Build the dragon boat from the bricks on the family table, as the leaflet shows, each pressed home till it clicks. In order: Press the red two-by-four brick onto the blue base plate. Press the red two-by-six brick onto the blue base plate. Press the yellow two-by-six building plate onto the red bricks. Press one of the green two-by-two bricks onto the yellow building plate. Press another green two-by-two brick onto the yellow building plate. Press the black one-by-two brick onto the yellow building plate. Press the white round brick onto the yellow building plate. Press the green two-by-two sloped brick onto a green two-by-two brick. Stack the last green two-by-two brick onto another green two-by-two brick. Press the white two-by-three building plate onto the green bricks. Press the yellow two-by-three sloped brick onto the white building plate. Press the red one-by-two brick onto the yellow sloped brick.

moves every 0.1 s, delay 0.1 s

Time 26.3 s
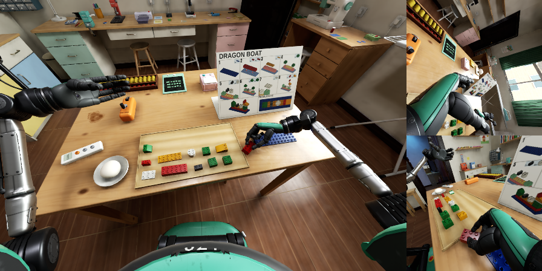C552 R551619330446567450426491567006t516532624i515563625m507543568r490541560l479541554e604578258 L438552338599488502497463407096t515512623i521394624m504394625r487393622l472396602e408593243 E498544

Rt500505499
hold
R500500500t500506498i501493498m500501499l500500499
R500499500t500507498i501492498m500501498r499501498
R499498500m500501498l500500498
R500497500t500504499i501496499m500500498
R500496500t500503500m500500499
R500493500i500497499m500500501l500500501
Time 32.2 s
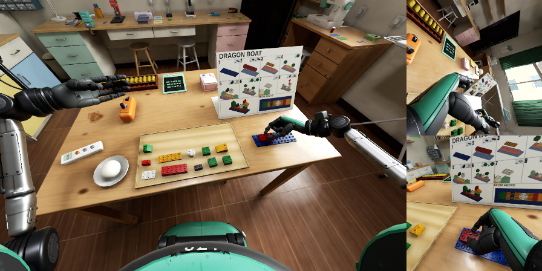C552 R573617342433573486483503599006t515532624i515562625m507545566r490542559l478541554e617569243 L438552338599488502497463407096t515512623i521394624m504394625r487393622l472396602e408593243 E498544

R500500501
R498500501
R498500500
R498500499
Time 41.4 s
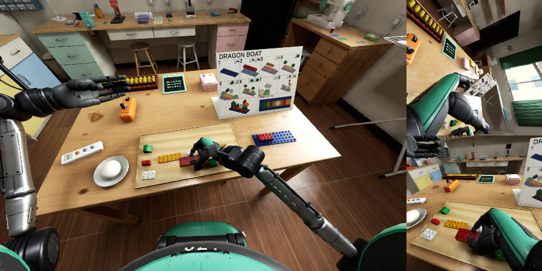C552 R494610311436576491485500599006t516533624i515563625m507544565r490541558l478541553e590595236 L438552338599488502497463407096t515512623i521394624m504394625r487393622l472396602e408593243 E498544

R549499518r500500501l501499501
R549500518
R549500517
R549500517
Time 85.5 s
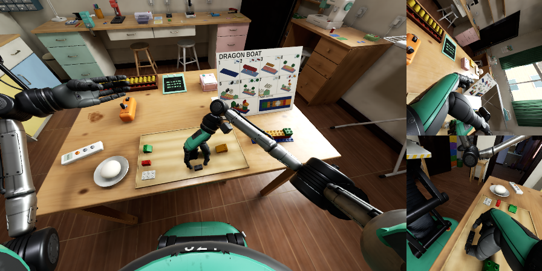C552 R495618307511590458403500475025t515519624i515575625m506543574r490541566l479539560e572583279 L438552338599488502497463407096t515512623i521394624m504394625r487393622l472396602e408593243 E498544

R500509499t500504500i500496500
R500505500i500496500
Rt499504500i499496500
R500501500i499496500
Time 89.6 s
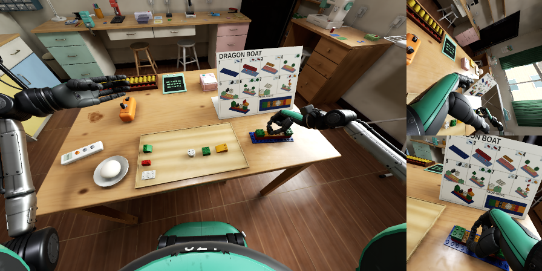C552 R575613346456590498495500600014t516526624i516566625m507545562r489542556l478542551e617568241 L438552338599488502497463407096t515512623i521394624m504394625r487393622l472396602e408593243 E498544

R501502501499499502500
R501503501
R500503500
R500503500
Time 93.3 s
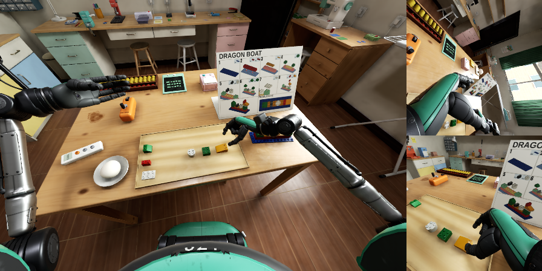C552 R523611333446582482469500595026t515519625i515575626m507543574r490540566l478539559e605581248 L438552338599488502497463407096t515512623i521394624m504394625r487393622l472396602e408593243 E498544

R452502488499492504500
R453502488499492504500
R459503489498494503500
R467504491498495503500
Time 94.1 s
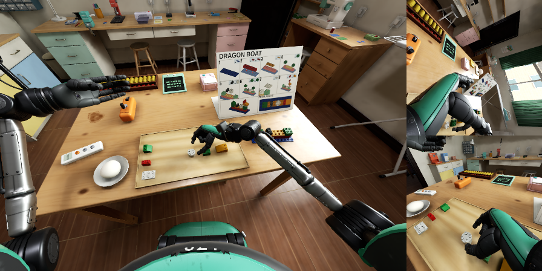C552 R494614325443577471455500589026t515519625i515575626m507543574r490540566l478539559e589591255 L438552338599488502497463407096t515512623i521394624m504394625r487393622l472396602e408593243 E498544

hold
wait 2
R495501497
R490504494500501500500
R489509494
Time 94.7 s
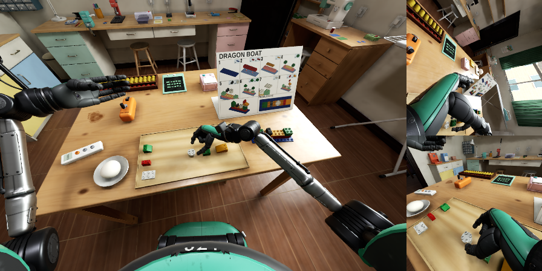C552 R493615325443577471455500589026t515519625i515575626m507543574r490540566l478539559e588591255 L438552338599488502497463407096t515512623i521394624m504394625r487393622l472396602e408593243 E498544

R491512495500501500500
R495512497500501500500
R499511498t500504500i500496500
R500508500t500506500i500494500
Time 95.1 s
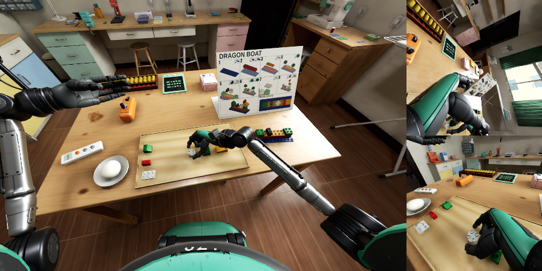C552 R489619323443577472456500590026t515519625i515575626m507543574r490540566l478539559e586593254 L438552338599488502497463407096t515512623i521394624m504394625r487393622l472396602e408593243 E498544

R500505500t500506500i500494500
R500502500t500506500i500494500
Rt500505500i500494500
Rt500506498i501492498
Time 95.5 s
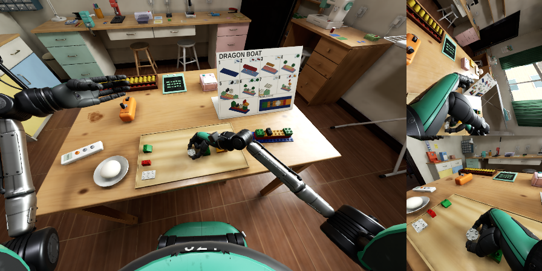C552 R489622323442577472456500590017t515525625i515569626m507543574r490540566l479539559e586594253 L438552338599488502497463407096t515512623i521394624m504394625r487393622l472396602e408593243 E498544

Rt501521493i503479493m500500498r500500498l500500498
Rt504534486i506466485m500500497r500500497l501500497
Rt505539483i507464482m500500497
Ri507463482m500500497r500500497l501501497
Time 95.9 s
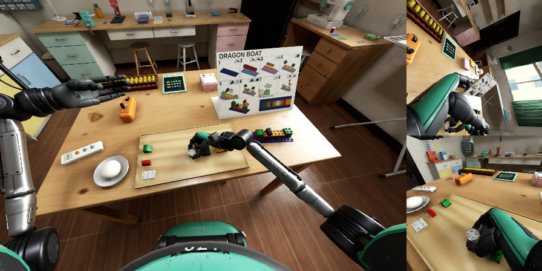C552 R489622323443577472456500590014t515526624i515566625m507543572r490540564l479539558e586594253 L438552338599488502497463407096t515512623i521394624m504394625r487393622l472396602e408593243 E498544

R500499500m500500497r500500497
R500493500m500500497l500500498
R502486501m500500497r500500497l500500498
R510479503
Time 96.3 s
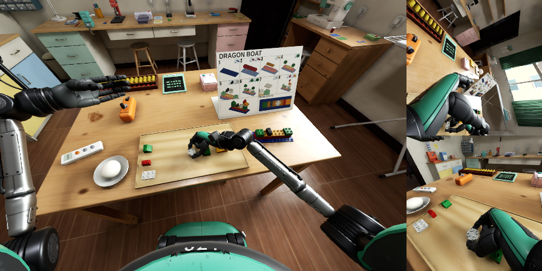C552 R489620322442577472456500590013t515527624i515566625m507543568r490540561l479540554e586594253 L438552338599488502497463407096t515512623i521394624m504394625r487393622l472396602e408593243 E498544

R520477505500501500500m500500497r500501497l500501498
R533481508
R543487510500502500500m500500497l500501498
R548492512
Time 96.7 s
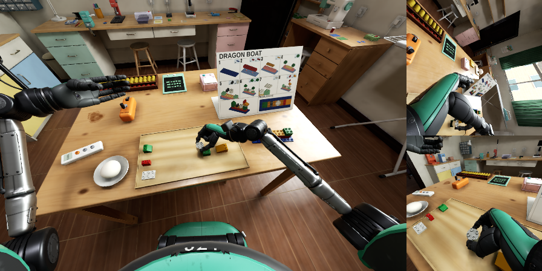C552 R498612325442577473457500590013t515527624i515566625m507543565r490541558l479541552e592590254 L438552338599488502497463407096t515512623i521394624m504394625r487393622l472396602e409593243 E498544

R549494512500502501500m500501498r500501499l500501499
R549495513
R549496513500502500500
R549496512r499501499
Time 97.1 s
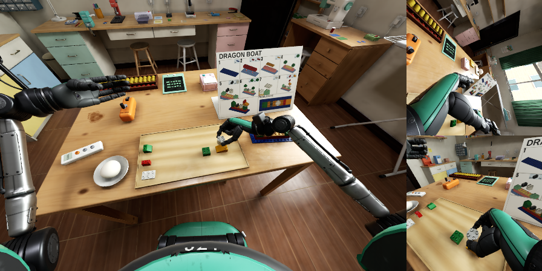C552 R519609330441576475460500592013t515527624i515566625m507544563r490541557l478542551e603583250 L438552338599488502497463407096t515512623i521394624m504394625r487393622l472396602e408593243 E498544

R549496512500502500500
R549495513500502500500
R548496512500502500500
R548496512500502500500
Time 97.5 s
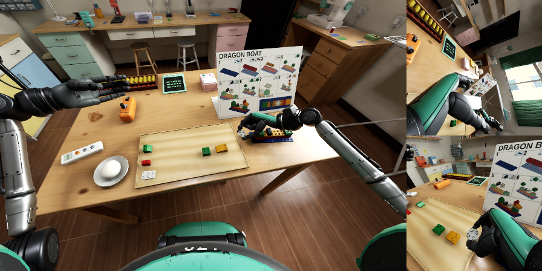C552 R540608336440577477463499593014t515527624i515566625m507544563r490542556l478542551e609577246 L438552338599488502497463407096t515512623i521394624m504394625r487393622l472396602e408593243 E498544

R549496513500502499500
R549495513499502499500
R549495512500502500500
R549498512500502500500
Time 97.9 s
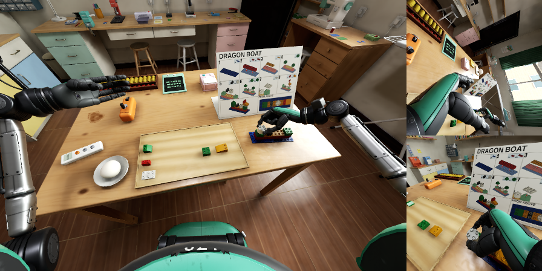C552 R564605342440577479466500594014t515527624i515566625m507544563r490542556l478542551e613574246 L438552338599488502497463407096t515512623i521394624m504394625r487393622l472396602e408593243 E498544

R547501512500502500500
R537507510
R526514507500501499500
R514516504
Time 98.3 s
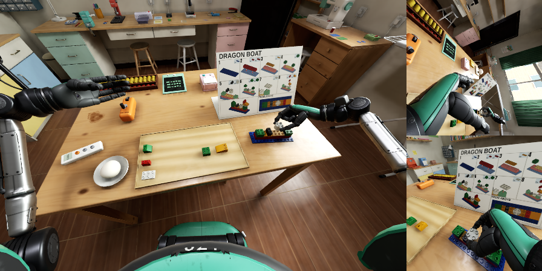C552 R582607346438576480469499595013t515527624i515566625m507544563r490542556l478542551e613572250 L438552338599488502497463407096t515512623i521394624m504394625r487393622l472396602e408593243 E498544

R505513501
R500508500500500500500
R500504500
R500501500
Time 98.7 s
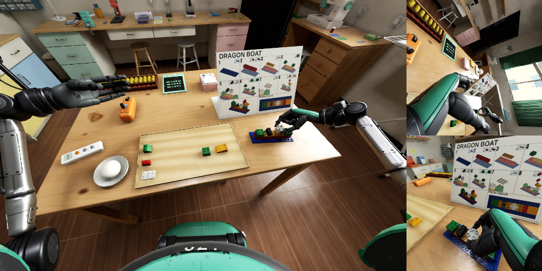C552 R585612347439577480469500595013t515527624i515566625m507544563r490542556l478542551e611573252 L438552338599488502497463407096t515512623i521394624m504394625r487393622l472396602e408593243 E498544

hold
hold
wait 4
R500501499500501500500
R499502499500502499500
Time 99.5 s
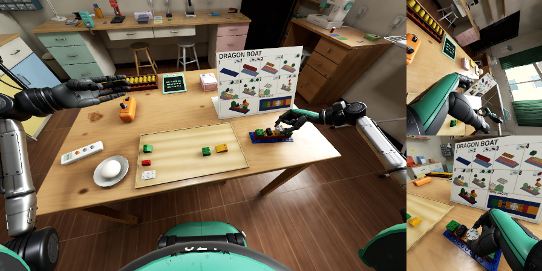C552 R585613347439577481469500595013t515527624i515566625m507544563r490542556l478542551e611573252 L438552338599488502497463407096t515512623i521394624m504394625r487393622l472396602e408593243 E498544

R499502499500502499500
R500502499500501499500
R500502500
R500502500
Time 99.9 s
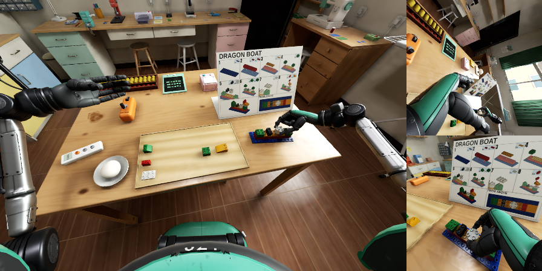C552 R585614347440578482471500596013t515527624i515566625m507544563r490542556l478542551e611573250 L438552338599488502497463407096t515512623i521394624m504394625r487393622l472396602e408593243 E498544

R500502500
R500502500
R500503500
R500504500
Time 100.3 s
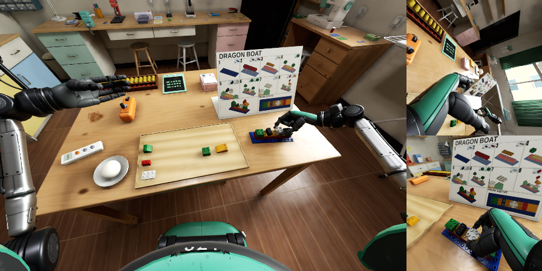C552 R585615347440578482471500596014t515527624i515566625m507544563r490542556l478542551e611574250 L438552338599488502497463407096t515512623i521394624m504394625r487393622l472396602e408593243 E498544

R500505499501500500500
R500507499
R500508498502500500500
R501509498502500501500
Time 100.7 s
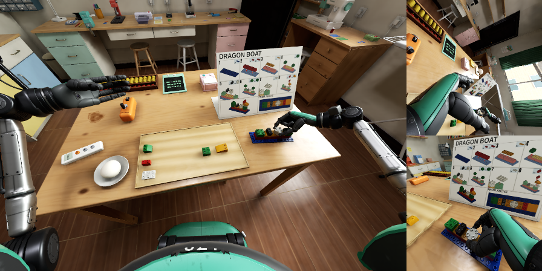C552 R585616347439578483471498596013t516527624i515566625m507544563r490542556l478542551e611574251 L438552338599488502497463407096t515512623i521394624m504394625r487393622l472396602e409593244 E498544

R500510498502500501500
R500512498502500501500t502537484m500501500r500501500
R500512497
hold
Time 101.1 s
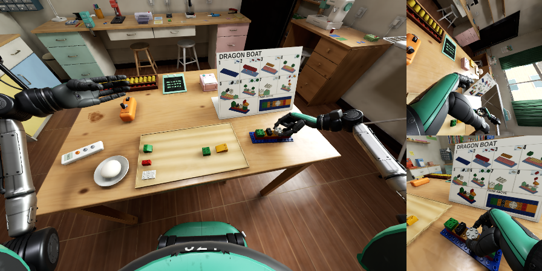C552 R585616347438577487471493596013t518528624i516567625m507545563r490543556l478542551e610576250 L438552338599488502497464407096t515512623i521394624m504394625r487393622l472396602e409593244 E498544

hold
R499506499t501528489i504470488
R498502500t500510498i501489498
R498500500t500499500i499500500
R499498500t498499500i495501500
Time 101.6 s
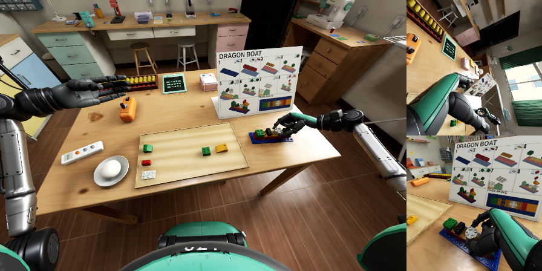C552 R585616347438577486471494596014t520528624i522568626m507545563r490543556l478542551e610576249 L438552338599488502497463407096t515512623i521394624m504394625r487393622l472396602e408593243 E498544

R500498500t499499499i499501499
R500497500i499500499
R498492500t500497500i499503499e504495497
R493487499t498492501i498507500m500499505r500498503l500498504
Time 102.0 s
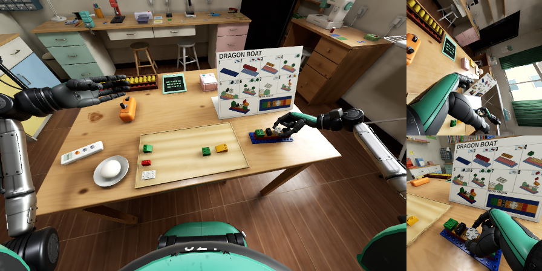C552 R585616347438577486471494596018t518525624i517570626m507545563r490543556l478542551e610575249 L438552338599488502497463407096t515512623i521394624m504394625r487393622l472396602e408593243 E498544

R482486497i499506500m500498507r500497504l500499503
R469489495500501500500t498496500i499502500m499498507r500498506l501498506
R457495494i500499500m499500506l501500503
R448499493499502500500t499501500m500500505l500500503
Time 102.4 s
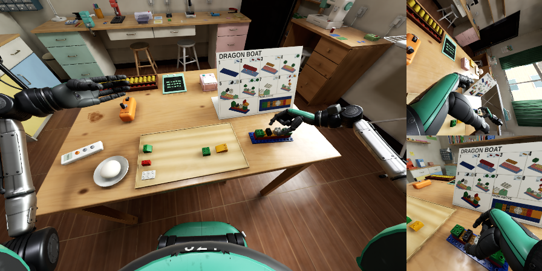C552 R577610346438577486472494596027t516518624i515576625m507543569r490540560l478540555e612574246 L438552338599488502497463407096t515512623i521394624m504394625r487393622l472396602e408593243 E498544

R445501492m500500503r500500502l500500502
R445501493499502500500m500500502r500500502
R445502493r500500502
R446502493500502500500r500500502l501500501
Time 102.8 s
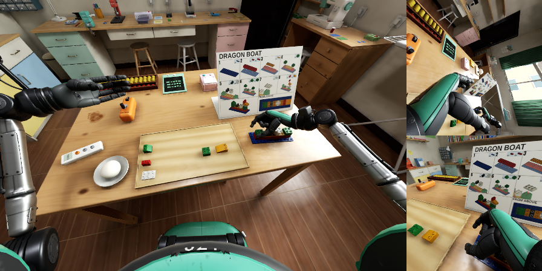C552 R554611343438578487474496597025t515519624i515575625m506543574r490540564l478540558e611577244 L438552338599488502497463407096t515512623i521394624m504394625r487393622l472396602e408593243 E498544

R446502493
R446502493499501501500
R445502492499502501500
R445502492
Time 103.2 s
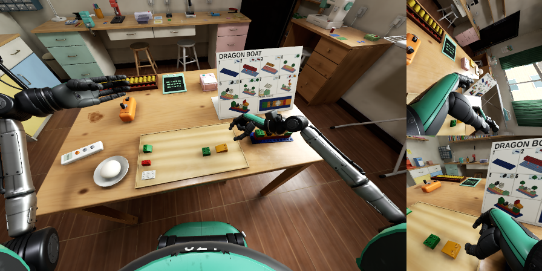C552 R533612340438578487476497597025t515519624i515575625m506543574r490540566l479540559e605582247 L438552338599488502497463407096t515512623i521394624m504394625r487393622l472396602e408593243 E498544

R446502493500502500500
R446501493499502500500
R446502492
R446502493500502500500
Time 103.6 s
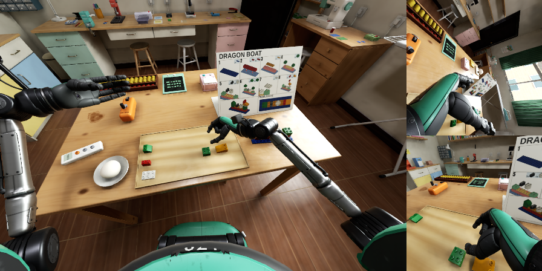C552 R506613337437577488479498598025t515519624i515575625m506543574r490540566l479540559e593590252 L438552338599488502497463407096t515512623i521394624m504394625r487393622l472396602e408593243 E498544

R446502493499502499500
R446502493499502499500
R446502493
R446502492500502500500e461506508
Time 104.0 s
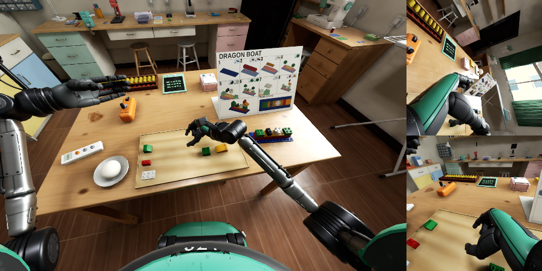C552 R482614334437577488481500598025t515519624i515575625m506543574r490540566l479540559e576597256 L438552338599488502497463407096t515512623i521394624m504394625r487393622l472396602e408593243 E498544

R445501492e468499516
R447502493499502500500e473493522
R454502494e473493516
R463501495e473497507
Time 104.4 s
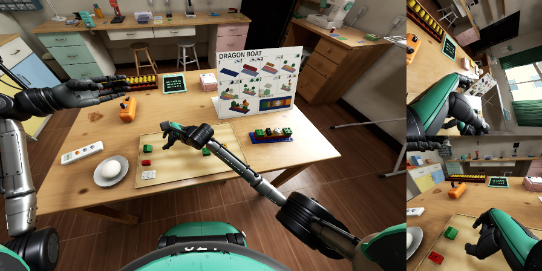C552 R459615331437577489484501599025t515519624i515575625m506543574r490540566l479540559e561597263 L438552338599488502497463407096t515512623i521394624m504394625r487393622l472396602e408593243 E498544

R474500496500501501500e479499502
R484501497
R492500499
hold
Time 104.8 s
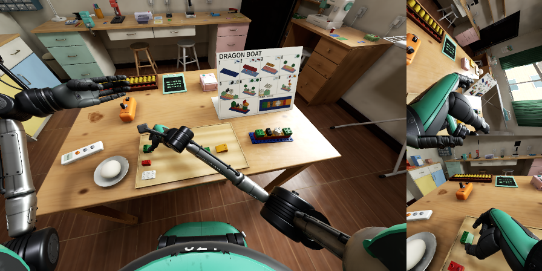C552 R446615329437577490485501599025t515519624i515575625m506543574r490540566l479540559e552596265 L438552338599488502497463407096t515512623i521394624m504394625r487393622l472396602e409593243 E498544

hold
hold
hold
R495502498
R490505497
